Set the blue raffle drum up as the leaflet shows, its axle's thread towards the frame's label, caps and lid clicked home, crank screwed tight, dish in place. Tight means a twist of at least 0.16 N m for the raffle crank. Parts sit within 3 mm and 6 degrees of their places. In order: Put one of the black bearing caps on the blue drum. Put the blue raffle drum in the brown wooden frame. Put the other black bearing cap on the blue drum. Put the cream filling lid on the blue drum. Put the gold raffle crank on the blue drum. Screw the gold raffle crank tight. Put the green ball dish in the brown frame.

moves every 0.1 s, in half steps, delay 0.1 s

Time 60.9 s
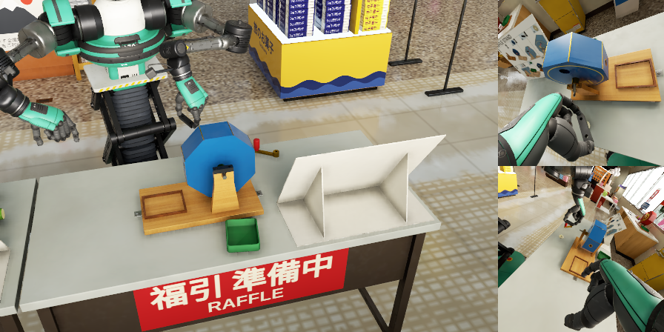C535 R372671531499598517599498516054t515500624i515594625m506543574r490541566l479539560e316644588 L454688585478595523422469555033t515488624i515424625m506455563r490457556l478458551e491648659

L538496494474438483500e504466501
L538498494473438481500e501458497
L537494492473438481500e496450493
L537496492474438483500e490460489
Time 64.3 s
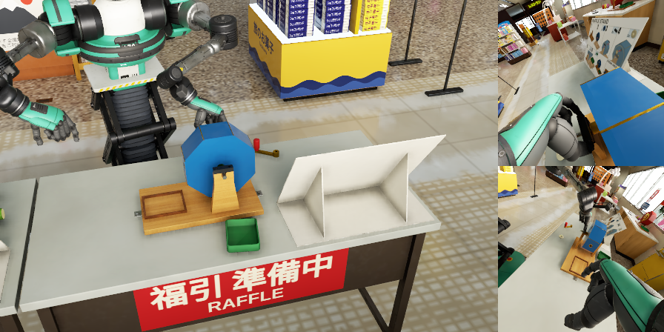C535 R372671532499598517599498516054t515500624i515594625m506543574r490541566l479539560e316644588 L474694566507596474404500472033t515487624i515424625m506455563r490457556l478458551e480641648

hold
L501500497
hold
L502504499
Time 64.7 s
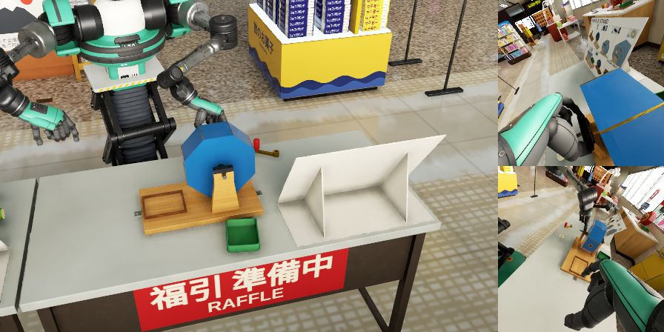C535 R372671532499598517599498516054t515500624i515594625m506543574r490541566l479539560e316644588 L474694565507596475404500473033t515487624i515424625m506455563r490457556l478458551e480641648

L501506502
L501506504
L501506502
L502504499
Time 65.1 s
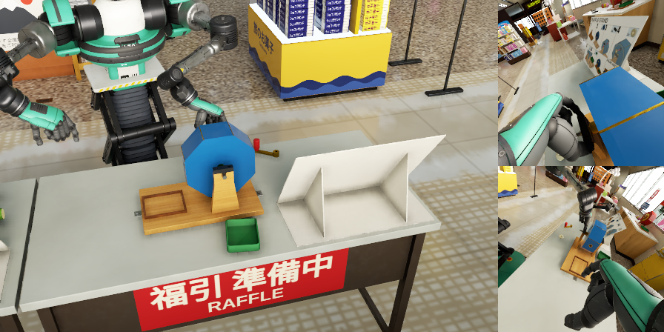C535 R372671531499598517599498516054t515500624i515594625m506543574r490541566l479539560e316644588 L474695565507596474404499473033t515488624i515424625m506455563r490457556l478458551e480642648

L502504499501500502500
L500506500499502503500
L501508502499502504500
L501512502
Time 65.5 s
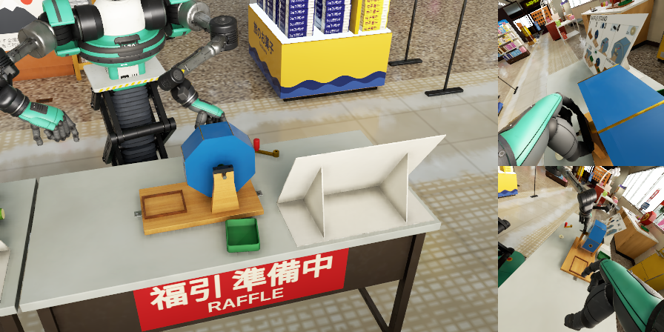C535 R372671532499598517599498516054t515500624i515594625m506543574r490541566l479539560e316644588 L475696565505596474404498473033t515487624i515424625m506455563r490457556l478458551e480642648

L500516500501500504500
L500516500
L500516500501502504500
L500518500
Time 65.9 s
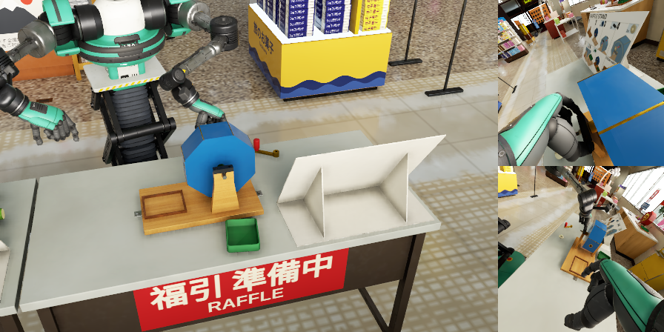C535 R372671532499598517599498516054t515500624i515594625m506543574r490541566l479539560e316644588 L475696565504596474404497473033t515488624i515424625m506455563r490457556l478458551e481643649

L500520500503502501500
L500520500504500499500t504455486i506544482
hold
L499520498502500499500
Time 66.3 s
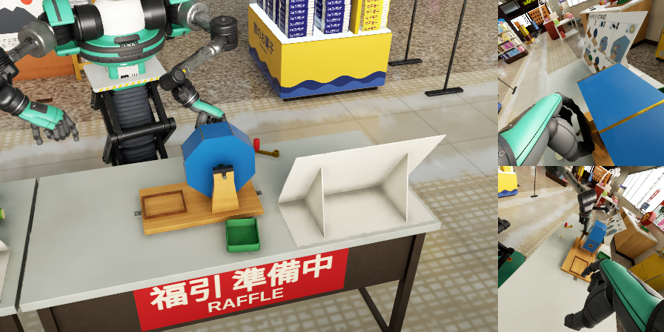C535 R372671532499598517599498516054t515500624i515594625m506543574r490541566l479539560e316644588 L475696565504597475403498474033t516488624i516424624m506455563r490457556l478458551e481643649

L503502497500500500500
hold
hold
hold
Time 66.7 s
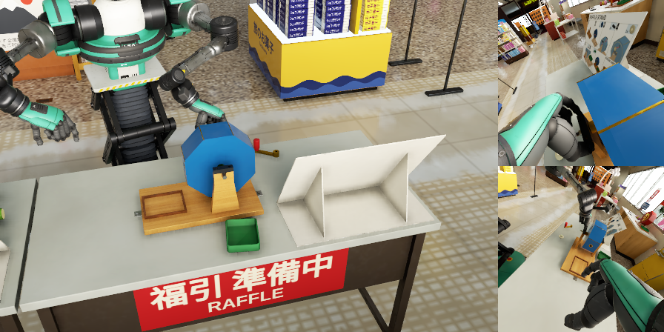C535 R372671532499598517599498516054t515500624i515594625m506543574r490541566l479539560e316644588 L475696565505597475403498474033t515488624i516424624m506455563r490457556l478458551e481643649

hold
L502502499t503459489i505540485
L502500499t501480497i502519496
Lt500501500i500500501
L501498497i500499500
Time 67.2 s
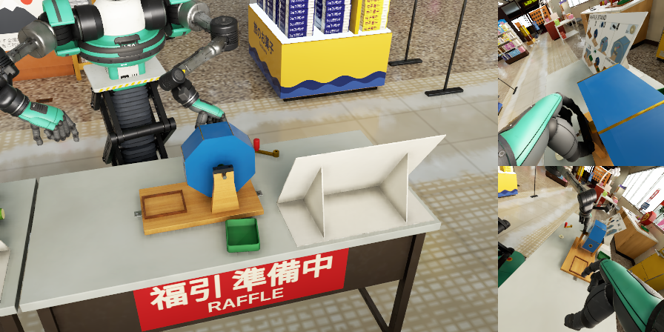C535 R372671532499598517599498516054t515500624i515594625m506543574r490541566l479539560e316644588 L475696565505597475404498474034t515489624i516425624m506455563r490457556l478458551e481643649

Lt500501500i500498500
L499496498t500501500i500498500
L500496500t501502500i500496500
L499490503t501507499i500490500m500501505r500502504l500502504
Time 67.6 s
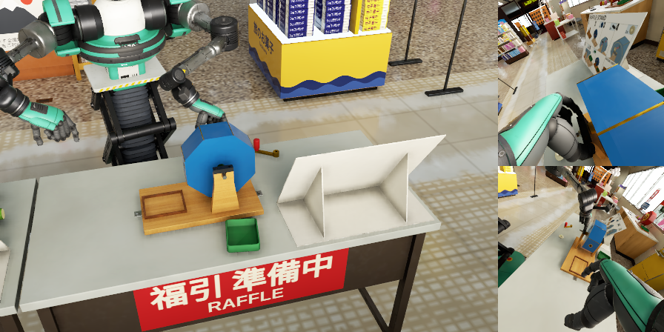C535 R372671531499598517599499516054t515500624i515594625m506543574r490541566l479539560e316644588 L475696565505597475403498474039t515492624i515422625m506455563r490457556l478458551e481642649

L497466509t501509500i500485501m500502507l500501503
L495442518t500508500m500502508r500502507l501502506
L492438534i500493500m500500506r500500504l501500503
L490452541t499500500m500499504r500500504l500500503
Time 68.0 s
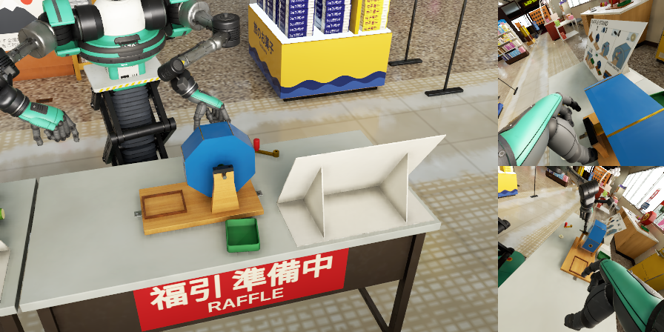C535 R372671531499598517599498516054t515500624i515594625m506543574r490541566l479539560e316644588 L474688567505597474403498474054t516501624i515407626m506458570r490459561l478460556e482640650

L493474530m500499503r500500502l500500502
Lr500500502
Lr500500502
Ll501500501
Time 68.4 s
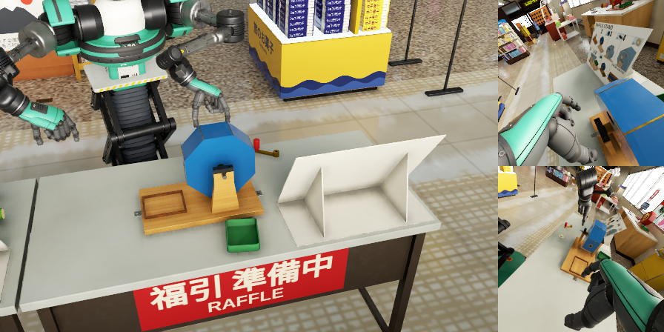C535 R372671532499598517599498516054t515500624i515594625m506543574r490541566l479539560e316644588 L473683572505597474403498474054t515500624i515406625m506457574r490459564l478460558e486638653

Lr500501501
Lr500501501
Lm500500501
R500500500 Lt500503500i502496500m499499511
Lt500507500i505492500m498486535
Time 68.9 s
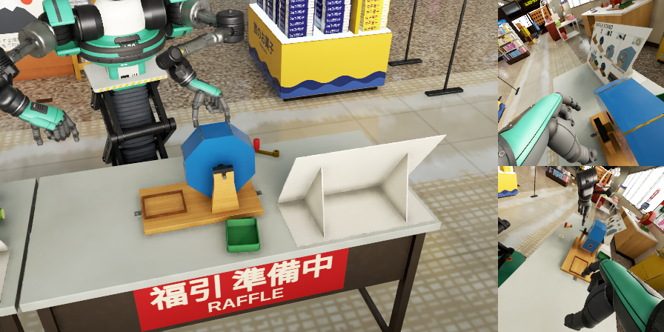C535 R372671532499598517599499516054t515500624i515594625m506543574r490541566l479539560e316644588 L473683572505597475403498474054t515500624i515406625m506457575r490460566l479460559e486638653

Lt500510499i506492500m499463547
Lt501509499i506492499m501442539
Li504496499m502455518
Lm502472502
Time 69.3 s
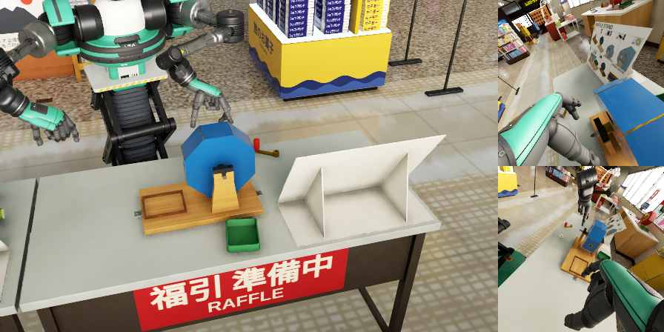C535 R372671531499598517599499516054t515500624i515594625m506543574r490541566l479539560e316644588 L473683572504597475403498474092t515511623i522395625m505413626r490460566l479460559e486638653

Lm500488499
hold
L499506515502514499500t500495501i500506501m500508500e518494517
L497518537507540496500t500489501i500512501m500512500e543494543
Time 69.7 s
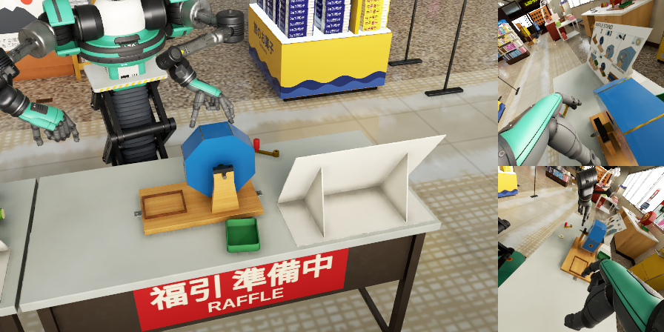C535 R372671531499598517599498516054t515500624i515594625m506543574r490541566l479539560e316644588 L473683572504597475403498475096t515512623i524395625m506394625r490460566l479460559e486638653

L495526556510560493500t499487501i500511500m500512500e558498563
L496530564510566493500t499487500m500510500e563502576
L496532564510568493500t499487500i500507499m500512500e557502580
L494536561510568493500t500487500i500511500m500512500e549504579
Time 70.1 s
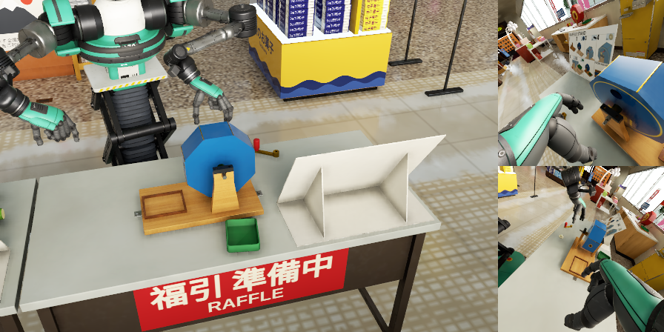C535 R372671532499598517599498516054t515500624i515594625m506543574r490541566l479539560e316644588 L472689584500598480401503516073t515497624i523408625m506410625r490460566l479460559e496637664

L495544548511568494500t500487500i500513500m500512500e539508574
L496556533513568494500t500489500i500512500m500512500e532512567
L497566524512568492500t500490500i500512500m500512500e525516559
L497568522510568493500t500491500i500511500m500505500e519518553
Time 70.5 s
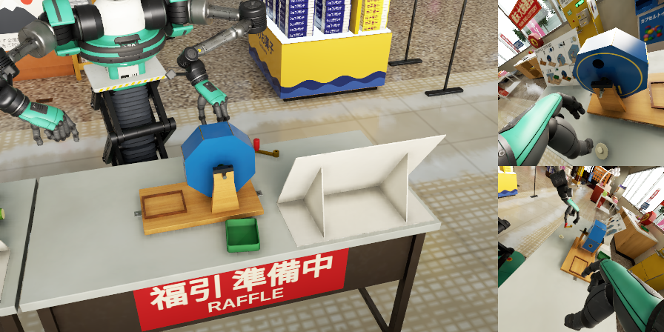C535 R372671532499598517599498516054t515500624i515594625m506543574r490541566l479539560e316644588 L471699593497599489421504562044t515483624i523422625m506425625r490460566l479460559e505639679

L498568520511568494500t500498500i500505500m500504500e516516549
L498568520511568494500t500498500i500503500e512514542
L499564517506558494500e508510531
L500560513505542496500t501496499i500503499m500503499r500499498l500500499
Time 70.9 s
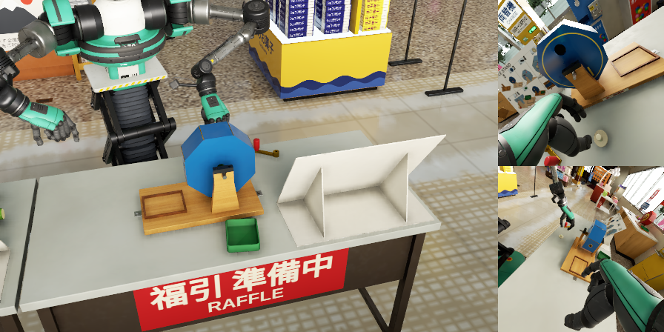C535 R372671531499598517599498516054t515500624i515594625m506543574r490541566l479539560e316644588 L470713598499600498460501592032t515478624i523430625m506431625r490460566l479460559e508642689

L500552506504524499500t500499500i500501500m500501500r500499500l500501501
L501542502502510499500t500496499i500502499m500502499r500500499l500500499
L500526500t500500501i500499500m500499500r500500501l500500501
L500512500i500499500
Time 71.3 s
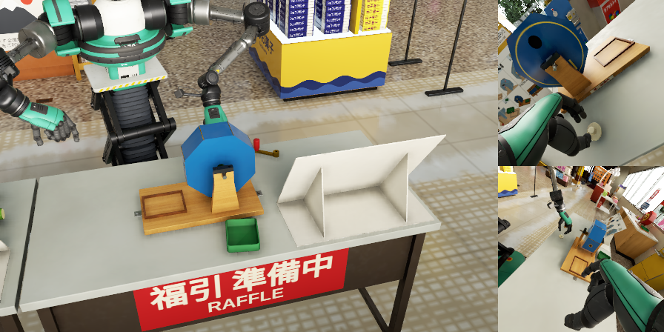C535 R372671531499598517599499516054t515500624i515594625m506543574r490541566l479539560e316644588 L470723599500600501475499597027t515475624i523433625m506433625r490459565l479461559e508645690

Lr500500501
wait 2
L501500502
L501506502
L501510502498502501500
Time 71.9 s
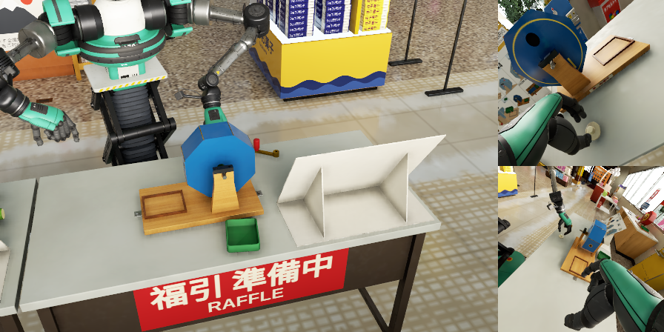C535 R372671531499598517599499516054t515500624i515594625m506543574r490541566l479539560e316644588 L470724599500600500474500597029t515475625i523431625m506432625r490460566l479461560e508645690

L501510502
L501510504
L501510504
L501510502
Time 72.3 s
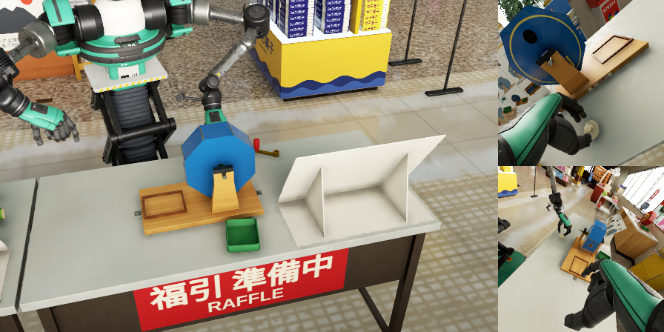C535 R372671531499598517599499516054t515500624i515594625m506543574r490541566l479539560e316644588 L470727600500600500475500597029t515475625i523431625m506432625r490460566l479461560e508646691

L500510500
L500510500
L500510500
L500510500
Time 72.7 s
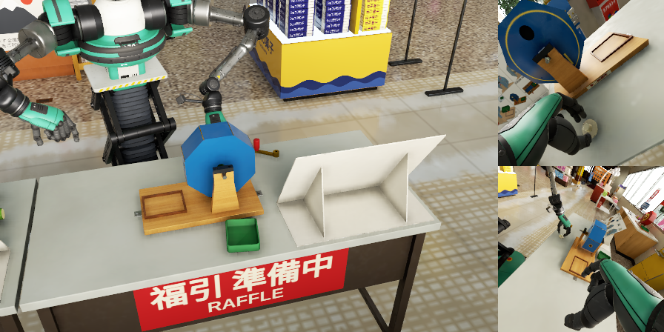C535 R372671531499598517599499516054t515500624i515594625m506543574r490541566l479539560e316644588 L470729600500600500475500597029t515475625i523431625m506432625r490460566l479461560e508647690

L500510500
L500510500
L500510500
L500510500
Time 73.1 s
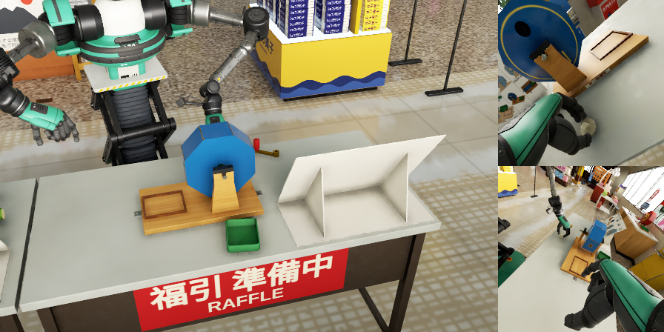C535 R372671531499598517599499516054t515500624i515594625m506543574r490541566l479539560e316644588 L470731600500600500475500597029t515475625i523431625m506432625r490460566l479461560e507649690

L498510501
L498510501
L500510500
L501498502m500499501
